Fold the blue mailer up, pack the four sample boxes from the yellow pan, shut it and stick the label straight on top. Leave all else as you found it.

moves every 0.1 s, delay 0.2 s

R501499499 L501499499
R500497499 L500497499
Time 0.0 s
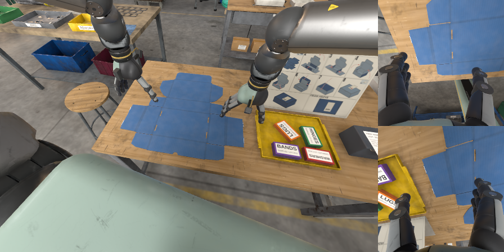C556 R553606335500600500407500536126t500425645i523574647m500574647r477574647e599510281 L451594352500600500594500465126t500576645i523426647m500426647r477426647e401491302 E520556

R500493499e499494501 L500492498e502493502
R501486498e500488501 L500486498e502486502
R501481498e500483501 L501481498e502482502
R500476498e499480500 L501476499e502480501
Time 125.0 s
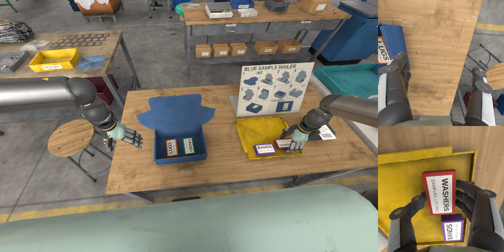C556 R633665337500600500506500400053t500464645i523535646m500535646r477535646e640553273 L425642323499600500401499489126t500576645i523427646m500426646r477426646e373538284 E494556

R464467501500512500500
R448481500500520500500
R439489499500523500500e492494521 Le501499501
R434491498500524500500e488493528
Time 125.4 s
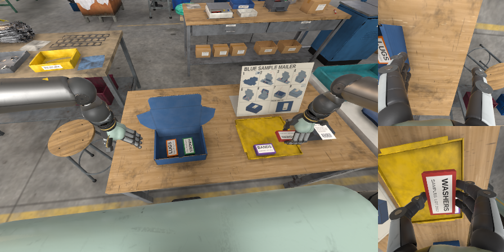C556 R621648338500600501493501400053t500464645i523535646m500535646r477535646e640550273 L425642323499600500401499489126t500576645i523427646m500426646r477426646e373538284 E494556

R434492498500525500500e485495532
R434494497500525501500e481498535
R433493498500525501500e476498539
R434492497500525501500e471496541
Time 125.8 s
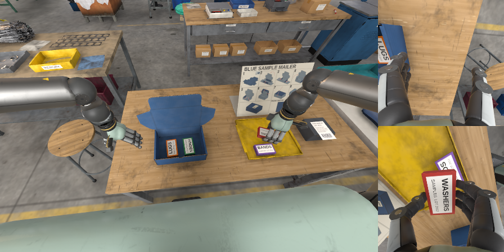C556 R593645338501600500458500409053t500464645i523535646m500535646r477535646e634548286 L425642323499600500401499489126t500576645i523427646m500426646r477426646e373537284 E494556

R434493497500525501500e466490543 Le501501501
R434494498500525501500e461489543
R435494498500523500500e456490542
R435494497500521500500e450488540
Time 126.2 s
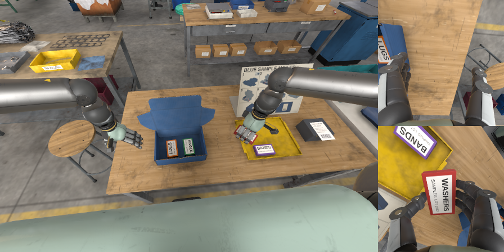C556 R564643337500600500427500431053t500464645i523535646m500535646r477535646e620545304 L425643323499600500401499489126t500576645i523427646m500426646r477426646e373538284 E494556

R435497495500518500500e445493537
R435500494500514501500e446502531
R434501494500512501500e444505527
R435501495500512501500e437496522
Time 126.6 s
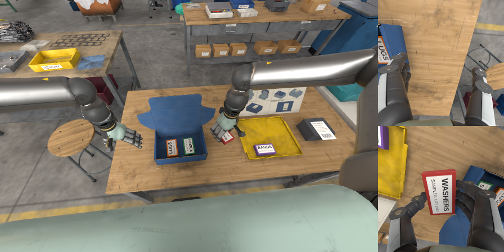C556 R535642336501600500411501455053t500464645i523535646m500535646r477535646e597542320 L425643323499600500401499489126t500576645i523427646m500426646r477426646e374538284 E494556

R436501494501512500500e435495517
R435500494501512500500e438502513
R435501494500512501500e438503507
R438503494500511501500e437498501
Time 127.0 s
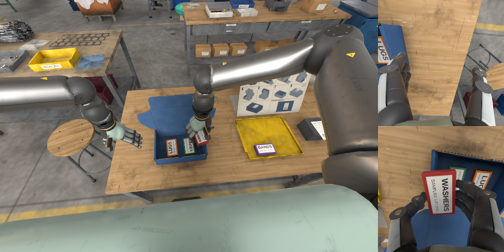C556 R506642333501600500404501473053t500464645i523535646m500535646r477535646e569541328 L425642323499600500401499489126t500576645i523427646m500426646r477426646e374537284 E494556

R449510495501509501500e446505497
R460515496501506501500e459514496
R479512497e477513497
R495504499e493504499
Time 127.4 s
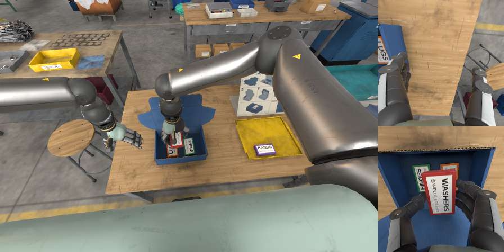C556 R481646331501600500401501488053t500464645i523535646m500535646r477535646e545544328 L426643323499600500401500489126t500576645i523427646m500426646r477426646e374538284 E494556

hold
hold
hold
hold
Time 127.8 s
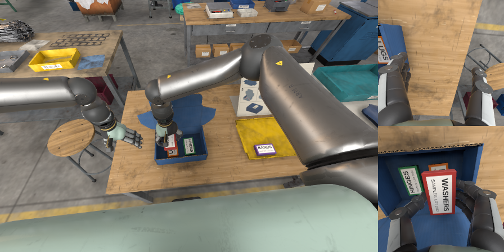C556 R477649331500600500401500489053t500464645i523535646m500535646r477535646e543545328 L426643323499600500401499489126t500576645i523427646m500426646r477426646e374537284 E494556

R501498499500501500500
R502498499
hold
hold
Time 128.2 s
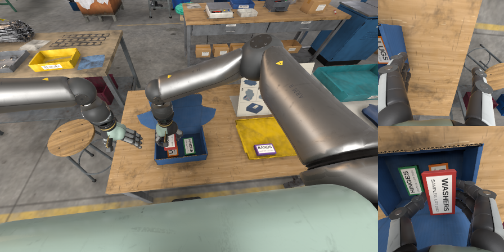C556 R477649331500600500401500490053t500464645i523535646m500535646r477535646e544545328 L426643323500600500401500489126t500576645i523427646m500426646r477426646e374537284 E494556

hold
hold
R501514499
R502529499
